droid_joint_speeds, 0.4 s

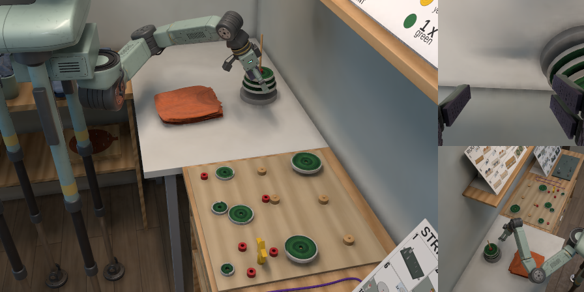R joints -75 88 68 116 103 93 131, 735 155 943, 46 8 -89, -17 98 0, 97. Torso joints 610. Base. Camera 450 -1233 1728, 8 80 -60, 99 -10 0

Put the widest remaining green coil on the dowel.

[0.49, 0.09, 0.17, -0.01, 0.14, 0.02, -0.52, 0.08, 0.004, 0.000, 0.000, 0.000]
